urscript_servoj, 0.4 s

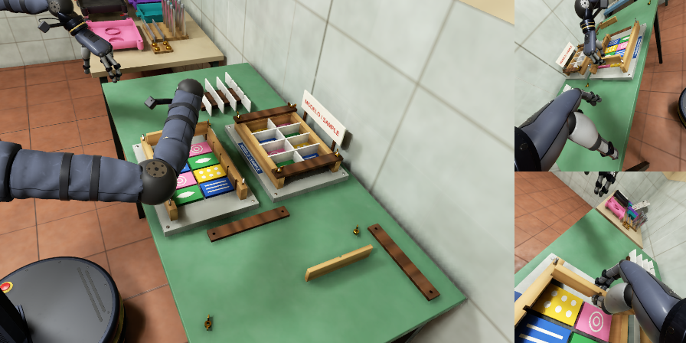R joints 74 28 -74 81 93 -64 -30, 579 -29 92, -1 0 -100, 22 98 0, 7, tips 16 35 125, 25 57 126, 6 58 125, -10 43 56, -22 42 51. L joints 120 77 -117 117 109 -53 -21, 460 270 173, 1 0 -100, -57 82 -1, 96, tips 15 9 124, 24 -102 125, 6 -102 125, -10 -41 66, -21 -39 60. Torso joints 655. Base. Camera 181 -884 801, 48 55 -68, 80 -59 9
servoj([1.2950, 0.4818, -1.2895, 1.4153, 1.6149, -1.1086, -0.5171]) # right
rq_move(238) # right
set_thumb([0.016, 0.035, 0.125]) # right
set_index([0.025, 0.057, 0.126]) # right
set_middle([0.006, 0.058, 0.125]) # right
set_ring([-0.010, 0.043, 0.056]) # right
set_little([-0.022, 0.042, 0.051]) # right
servoj([2.0858, 1.3385, -2.0470, 2.0407, 1.8978, -0.9209, -0.3611]) # left
rq_move(1) # left
set_thumb([0.015, 0.009, 0.124]) # left
set_index([0.024, -0.102, 0.125]) # left
set_middle([0.006, -0.102, 0.125]) # left
set_ring([-0.010, -0.041, 0.066]) # left
set_little([-0.021, -0.039, 0.060]) # left
set_torso([0.655])
set_base([0.000, 0.000, 0.0000])

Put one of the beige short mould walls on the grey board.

servoj([1.2758, 0.4745, -1.2925, 1.3980, 1.6113, -1.1007, -0.5319]) # right
rq_move(255) # right
set_thumb([0.019, 0.042, 0.123]) # right
set_index([0.023, 0.052, 0.124]) # right
set_middle([0.006, 0.055, 0.124]) # right
set_little([-0.022, 0.042, 0.052]) # right
